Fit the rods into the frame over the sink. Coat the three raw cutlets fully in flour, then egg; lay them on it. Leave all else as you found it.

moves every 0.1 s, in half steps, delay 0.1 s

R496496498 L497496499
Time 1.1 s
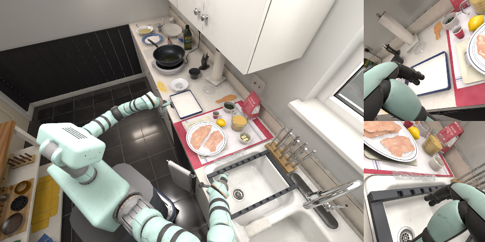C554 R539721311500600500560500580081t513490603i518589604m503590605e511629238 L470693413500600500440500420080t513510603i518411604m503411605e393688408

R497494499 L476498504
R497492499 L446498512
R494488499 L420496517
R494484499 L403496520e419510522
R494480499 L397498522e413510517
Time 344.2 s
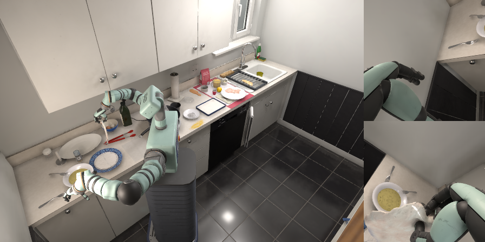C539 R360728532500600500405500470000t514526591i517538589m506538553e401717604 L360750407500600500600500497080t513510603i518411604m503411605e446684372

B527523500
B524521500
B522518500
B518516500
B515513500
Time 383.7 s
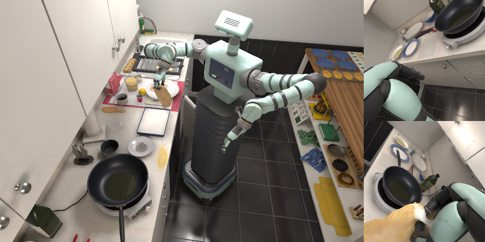C545 R473691499492599489445486417000t515526591i517538589m506538553e456680584 L562714425500600500574500567080t513510603i518411604m503411605e648647459

hold
hold
hold
hold
hold
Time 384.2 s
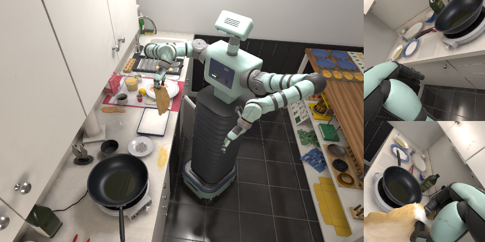C545 R473691499492599489445486417000t515526591i517538589m506538553e456680584 L562714425500600500574500567080t513510603i518411604m503411605e648647459

hold
hold
hold
hold
hold
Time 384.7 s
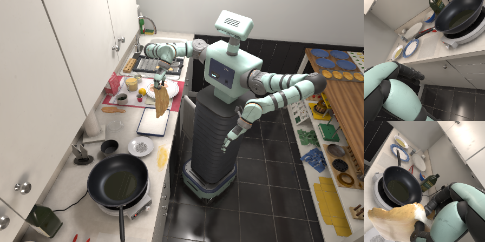C545 R473691499492599489445486417000t515526591i517538589m506538553e456680584 L562714425500600500574500567080t513510603i518411604m503411605e648647459

hold
hold
R478506529496500498500
R455514555495500497500
R438522573493500496500
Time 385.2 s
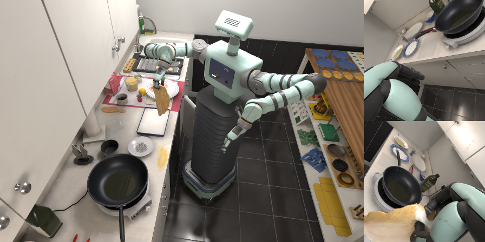C545 R472692501493599488445486418000t515526591i517538589m506538553e456682587 L562714425500600500574500567080t513510603i518411604m503411605e648647459

R427526586492502494500e501550607
R424526591492502494500e511550615
R429526591493502496500e521540613
R437526593495504497500
R445524598495506497500
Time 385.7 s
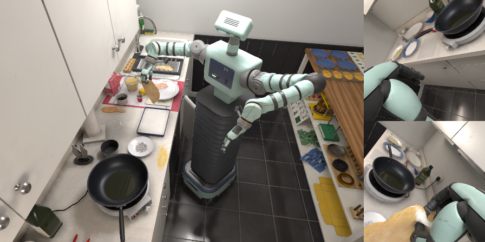C545 R452700524497598480444482419000t515526591i517538589m506538553e458694617 L561714426500600500574500567080t513510603i518411604m503411605e648648459

R455524605496506500500e552512614
R462524613496508503500e561516605
R473524619498510504500e568524593
R482522622501512503500e574542583
R487520622503512504500e577558568
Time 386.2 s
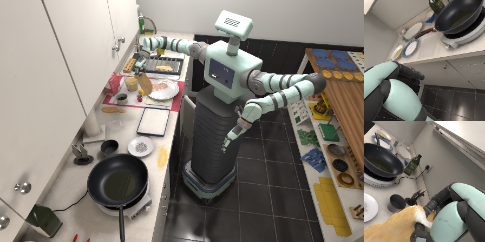C545 R440707553495597475439478424000t514526591i517538589m506538553e474699647 L561714426500600500574500567080t513510603i518411604m503411605e648648459

R489522623502512505500
R491522622502514505500
R493520623503514504500
R492520625503516504500
R493520623503518504500e574546519
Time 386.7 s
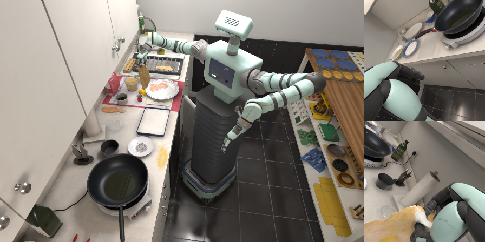C545 R437713587488596476432474431000t515526591i517538589m506538553e496716662 L562714426500600500574500567080t513510603i518411604m503411605e648647459

R493520619501518503500e567542511
R495520615502520501500e560532507
R495518611504522502500
R497516603502522501500
R499516599503522499500
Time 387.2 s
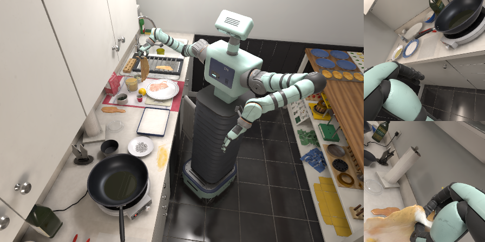C545 R435718621480596480422472444000t515526591i517538589m506538553e514725665 L562713426500600500574500567080t513510603i518411604m503411605e647647459

R499516599503524499500
R499516599503526499500e529518497
R501516600503528499500
R499516599502528501500
R499516599503528499500
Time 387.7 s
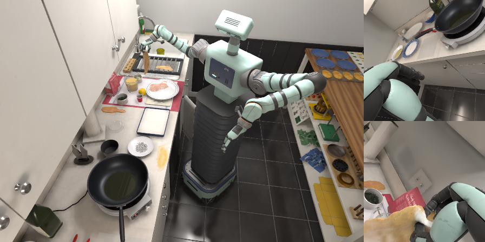C545 R434722649475596487412472463000t515526591i517538589m506538553e524728666 L562714426500600500574500567080t513510603i518411604m503411605e648647459

R500516598503528499500
R500516598502528501500e503510495
R499518599503528499500e497510494
R499518599503528499500e493504496
R498516597503528499500
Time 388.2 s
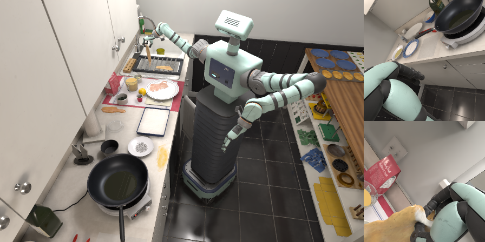C545 R434726678472596496405471486000t515526591i517538589m506538553e526729666 L562713426500600500574500567080t513510603i518411604m503411605e648648459

R498516597502528501500
R498518597502528501500
R500518598503528499500
R498518597503528499500
R498518592503526499500
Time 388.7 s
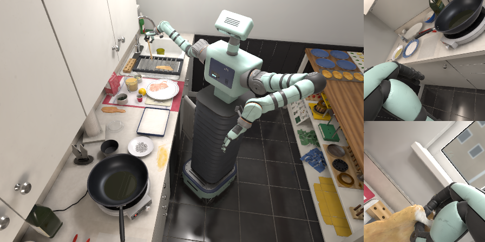C545 R434729707471595505405470509000t515526591i517538589m506538553e522726667 L562713426500600500574500567080t513510603i518411604m503411605e648647459

R498514572503522499500
R499510549500516500500
R498508524500510500500
R499504506
hold
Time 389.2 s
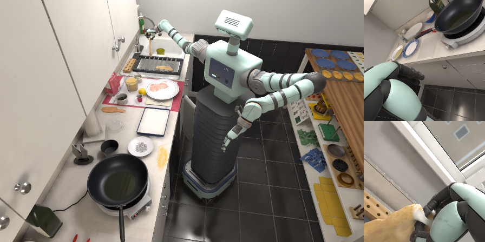C545 R434732725472595511408470525000t515526591i517538589m506538553e517721669 L562713426500600500574500567080t513510603i518411604m503411605e648647459

hold
hold
hold
R500498496
R501498494
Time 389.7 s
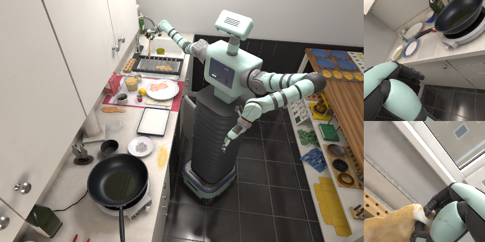C545 R434733725472595512408470525000t515526591i517538589m506538553e517721669 L562713426500600500574500567080t513510603i518411604m503411605e648647459

R501496494
hold
hold
hold
hold
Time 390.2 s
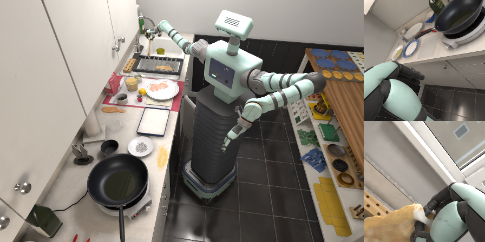C545 R434733725472595512408470525000t515526591i517538589m506538553e517722669 L562713426500600500574500567080t513510603i518411604m503411605e648647459

hold
hold
hold
hold
hold
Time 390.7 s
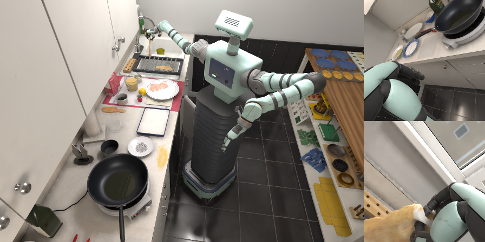C545 R434733725472595512408470526000t515526591i517538589m506538553e517722669 L562713426500600500574500567080t513510603i518411604m503411605e648647459

hold
hold
hold
hold
hold
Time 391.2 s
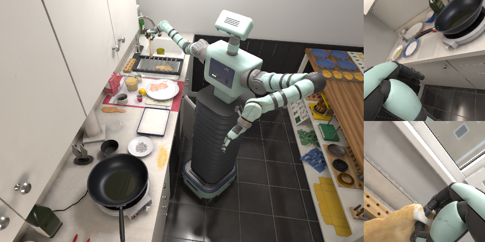C545 R434733725472595512408470526000t515526591i517538589m506538553e517722669 L562713426500600500574500567080t513510603i518411604m503411605e648647459

hold
hold
hold
hold
hold
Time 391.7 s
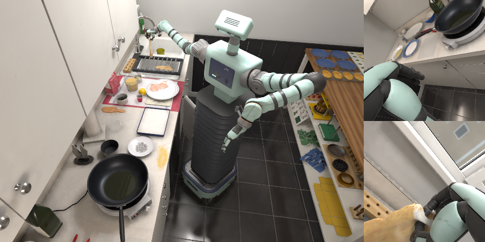C545 R434733725472595512408470526000t515526591i517538589m506538553e517722669 L562713426500600500574500567080t513510603i518411604m503411605e648647459

hold
hold
hold
hold
hold
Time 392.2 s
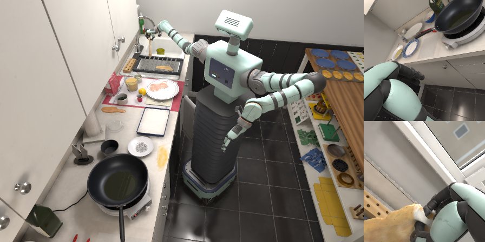C545 R434733725472595512408470526000t515526591i517538589m506538553e517722669 L562713426500600500574500567080t513510603i518411604m503411605e648647459

hold
hold
hold
hold
hold
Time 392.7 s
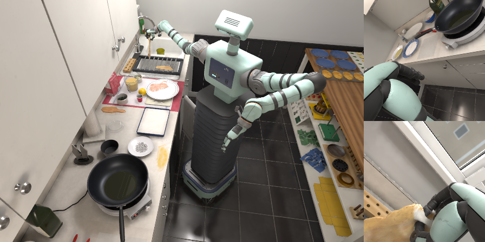C545 R434733725472595512408470526000t515526591i517538589m506538553e517722669 L562713426500600500574500567080t513510603i518411604m503411605e648647459

hold
hold
hold
hold
hold
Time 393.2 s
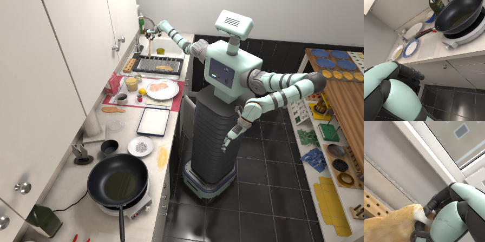C545 R434733725472595512408470526000t515526591i517538589m506538553e517722669 L562713426500600500574500567080t513510603i518411604m503411605e648647459

hold
hold
hold
hold
hold
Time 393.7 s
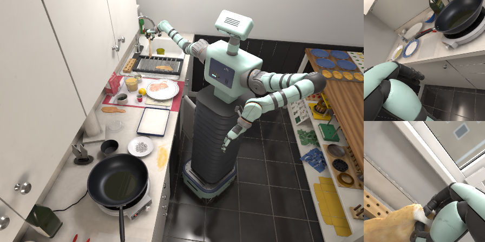C545 R434733725472595512408470526000t515526591i517538589m506538553e517722669 L562713426500600500574500567080t513510603i518411604m503411605e648647459

hold
hold
hold
hold
R508508523498504504500
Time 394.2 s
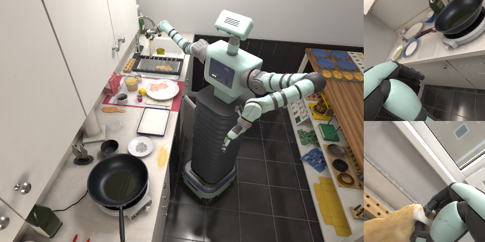C545 R434733725472595512408470526000t515526591i517538589m506538553e517722669 L562713426500600500574500567080t513510603i518411604m503411605e648647459

R516522547497508505500
R517532548497508505500
R518538534498504504500
R523542517
R530540503500498500500
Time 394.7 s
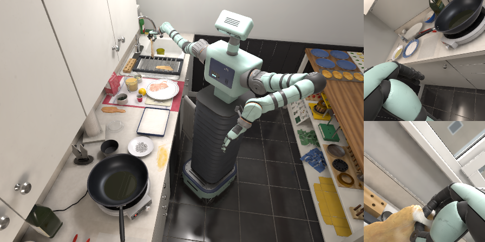C545 R437741734469595510410467530000t515526591i517538589m506538553e516720669 L562713426500600500574500567080t513510603i518411604m503411605e648647459

R548534494499494497500e528530490
R568528491500492496500e541532490
R574530492500490496500
R572534493500490496500
R564546496497490496500
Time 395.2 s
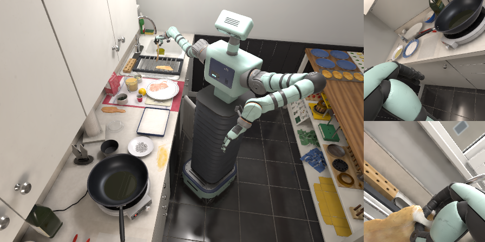C545 R452752734471595508408469525000t515526591i517538589m506538553e525728667 L562713426500600500574500567080t513510603i518411604m503411605e647647459

R555554495497490496500
R546562495500492496500
R540566497500492496500
R536568497498492495500
R534568496498492495500
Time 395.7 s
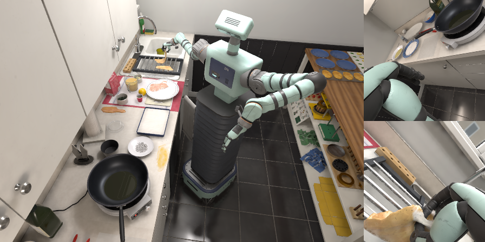C545 R467768733473596505405473517000t515526591i517538589m506538553e532732664 L562713426500600500574500567080t513510603i518411604m503411605e647647459

R534562496499494493500
R534552496499496493500
R534538496500498491500
R531524496499498488500
R528518495499498488500
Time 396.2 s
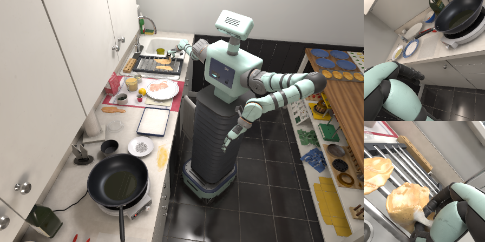C545 R477785732479598503403479513000t515526591i517538589m506538553e532733664 L562713426500600500574500567080t513510603i518411604m503411605e647647459

R523514494498500490500
R515508497499500493500
hold
R501498498
hold
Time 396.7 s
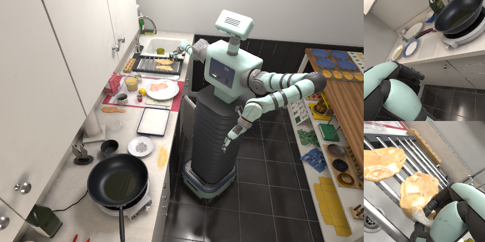C545 R483788732486599502402486512000t515526591i517538589m506538553e534733664 L562713426500600500574500567080t513510603i518411604m503411605e647647459

hold
hold
hold
hold
R498496499
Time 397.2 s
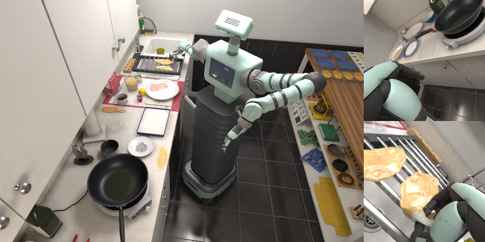C545 R483788732486599502402486512000t515526591i517538589m506538553e534733664 L562713426500600500574500567080t513510603i518411604m503411605e647647459

hold
hold
hold
hold
hold
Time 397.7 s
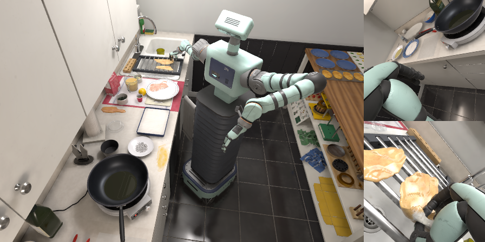C545 R483788732486599502402486512000t515526591i517538589m506538553e534733664 L562713426500600500574500567080t513510603i518411604m503411605e647647459

hold
hold
hold
hold
hold
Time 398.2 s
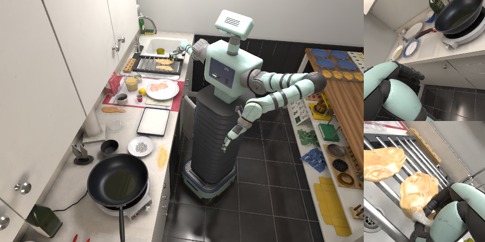C545 R483788732486599502402486512000t515526591i517538589m506538553e534733664 L562713426500600500574500567080t513510603i518411604m503411605e647647459

hold
hold
hold
hold
hold
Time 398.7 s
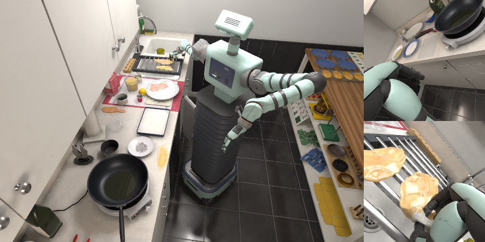C545 R483788732486599502402486512000t515526591i517538589m506538553e534733664 L562713426500600500574500567080t513510603i518411604m503411605e647647459

hold
hold
hold
hold
hold
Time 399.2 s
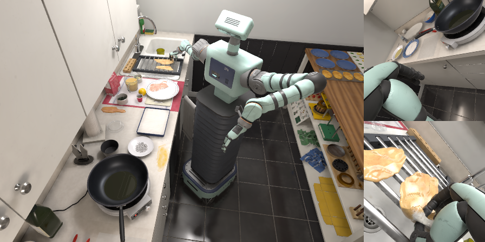C545 R483788732486599502402486512000t515526591i517538589m506538553e534733664 L562713426500600500574500567080t513510603i518411604m503411605e647647459

hold
hold
hold
hold
hold
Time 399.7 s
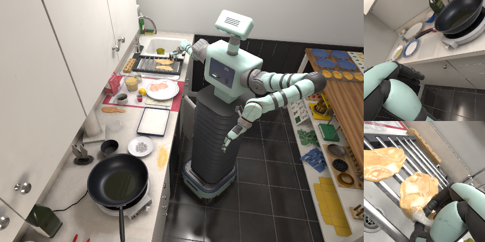C545 R483788732486599502402486512000t515526591i517538589m506538553e534733664 L562713426500600500574500567080t513510603i518411604m503411605e647647459

hold
R503498499t501513494i502493495
R507498499t500503499i499506501m500500503
R508496498t498491500i497522503m500498505
R508496498t498487500i497525502m499499509
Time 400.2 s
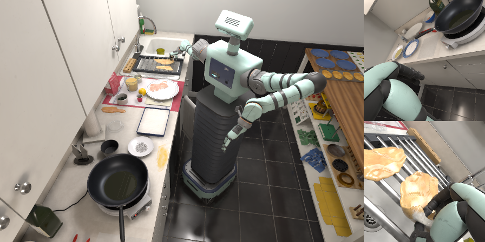C545 R483788732486599502402486512000t515526591i517539589m506538553e534733664 L562713426500600500574500567080t513510603i518411604m503411605e647647459

R508496498t498485499i497524501
R509496496t499489500i498516499m499501507
R514492496t500496499i499507500m500501505
R518484496i500502500
R518472496i500499500
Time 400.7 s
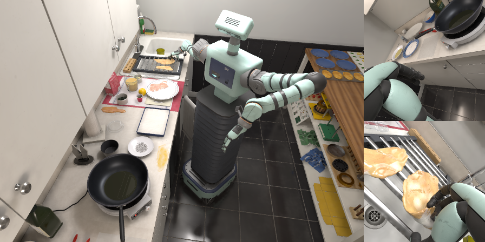C545 R486788731486599502402486512030t512510591i513569591m505537563e537734663 L562713426500600500574500567080t513510603i518411604m503411605e647647459

R513462493e522508493
R495446475502492496500m500500499e523512487
R477438449505482491500m500500498e525514486
R457450423507472488500e520516484
R444468402508464486500m500500498e508518481
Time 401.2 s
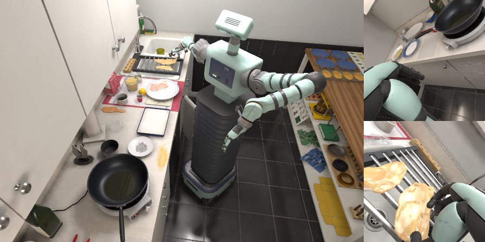C545 R487776726489599503401489505029t513511591i513568591m505537564e544737660 L562713426500600500574500567080t513510603i518411604m503411605e647647459

R438476392508460484500e499516486
R436478391508460484500e492508494
R436480391507460483500e486502501
R436480391507460483500e478498507
R439480390506460485500e469494511
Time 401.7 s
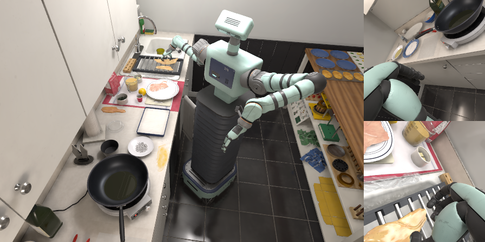C545 R471769698502599511405505470029t513511591i513568591m505537562e544740657 L562713426500600500574500567080t513510603i518411604m503411605e647647459

R440482388505458487500e462492511
R442488387501456489500e455492508
R448496386498454492500e451498503
R452504386493452496500e451504494
R458512384488452501500e449512484
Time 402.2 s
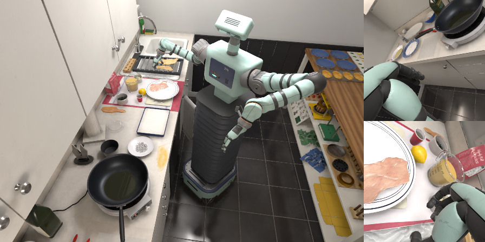C545 R456766668508598518425518436029t513511591i513568591m505537562e534739659 L562713426500600500574500567080t513510603i518411604m503411605e647647459

R462516384483450502500e450516475
R465520388480450503500e448520470
R468522399483456502500e449520468
R474524413485462503500e456518467
R484526446488476501500e472516471
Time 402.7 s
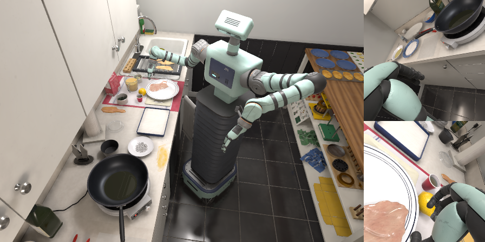C545 R445772637501600507461507408029t513511591i513568591m505537562e520744652 L562714426500600500574500567080t513510603i518411604m503411605e648647459

R493528476493488501500
R499518493
R501506498
R500500500500500500500
hold
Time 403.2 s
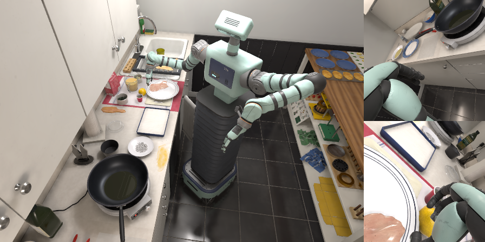C545 R442778629500600501473501404029t513511591i513568591m505537562e516747647 L562714426500600500574500567080t513510603i518411604m503411605e648647459

hold
hold
hold
R502498501
hold
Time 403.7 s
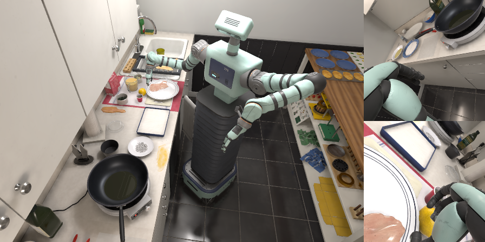C545 R442778629500600501473501404029t513511591i513568591m505537562e516747647 L562714426500600500574500567080t513510603i518411604m503411605e648647459

R502496501
hold
hold
R500498500
hold
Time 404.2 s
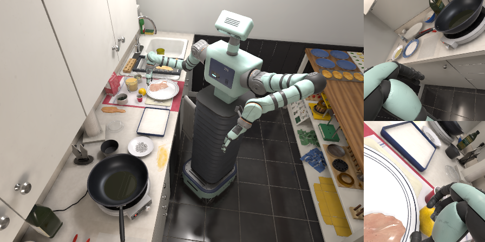C545 R443778629500600501473501404029t513511591i513568591m505537562e516747647 L562714426500600500574500567080t513510603i518411604m503411605e648647459

R504506502
R513534505503498499500
R521556507505498498500
R518554505505498498500
R512542502e510516478
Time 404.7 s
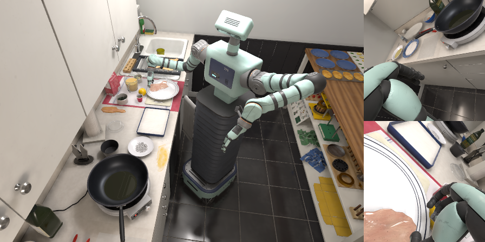C545 R445785630501600503474503403029t513511591i513568591m505537562e519749645 L562714426500600500574500567080t513510603i518411604m503411605e648647459

R508530502503500499500e504512480
R504524502
R500520500
R500516500
hold
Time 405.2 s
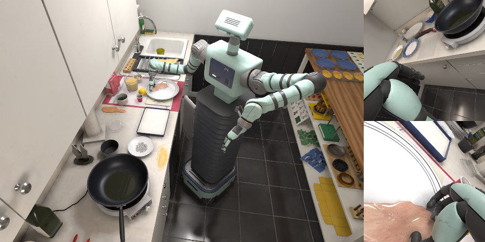C545 R447795631502600504475505403029t513511591i513568591m505537562e520752640 L562714426500600500574500567080t513510603i518411604m503411605e647647459

R502504501
Ri500501501
hold
Rt501504500i500497501
R499504502503500499500t501505500i500496501
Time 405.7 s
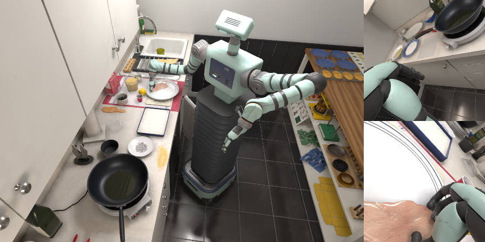C545 R447795631501600505475505403028t513511590i513567591m505537562e520752640 L562714426500600500574500567080t513510603i518411604m503411605e647647459

R501504503505500498500i500496501
R500504504t501504500i501496501
R498504504504500497500i501496501
R499502502505500498500i501495500
R501504503505500498500t500502500i500495500
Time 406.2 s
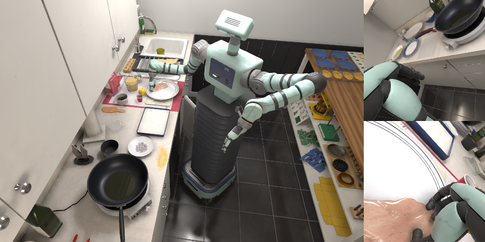C545 R447796632502600508475508404021t513515590i514562591m505537562e520752640 L562714426500600500574500567080t513510603i518411604m503411605e647647459

R500504504506500497500t500503500i500495500
R500504504508500498500t501504500
Rt501504500i500496500
R500506504t501504500i500496500
Rt501504500
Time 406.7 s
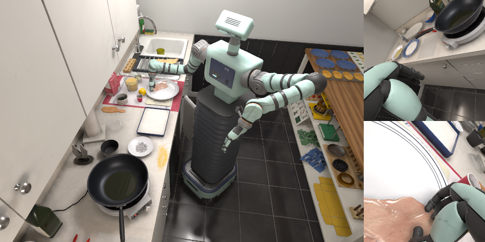C545 R447796632503599513475513404016t514518590i514557591m505537562e520751641 L562714426500600500574500567080t513510603i518411604m503411605e647647459

R499504506t501504500i501496501
R501504507t500505500i500496501
R502504505t500505500
R502502505i500496501
R502502505501500498500t501504500i501496501
